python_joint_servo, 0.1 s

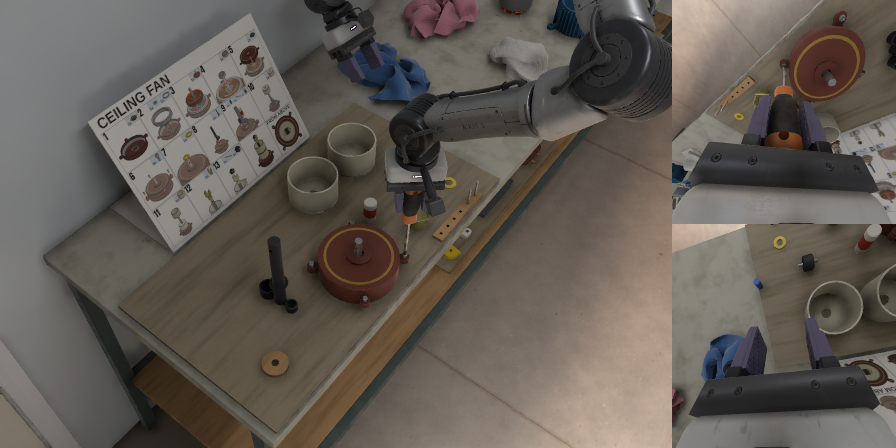R joints -16 -2 -21 104 34 -96 82, 211 5 179, -33 58 -75, 87 50 0, 50. L joints 23 73 -78 115 45 -54 -49, 261 392 204, 0 1 -100, 97 -25 0, 33. Torso joints 672. Base. Camera 615 1105 1105, -19 -60 -78, -96 30 0
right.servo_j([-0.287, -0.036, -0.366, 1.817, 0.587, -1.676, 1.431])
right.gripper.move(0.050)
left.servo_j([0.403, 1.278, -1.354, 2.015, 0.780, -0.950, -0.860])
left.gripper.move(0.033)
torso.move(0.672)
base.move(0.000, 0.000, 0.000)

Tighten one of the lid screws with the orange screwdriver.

right.servo_j([-0.287, -0.035, -0.366, 1.819, 0.588, -1.676, 1.432])
left.servo_j([0.446, 1.280, -1.413, 2.012, 0.772, -0.932, -1.287])
left.gripper.move(0.000)
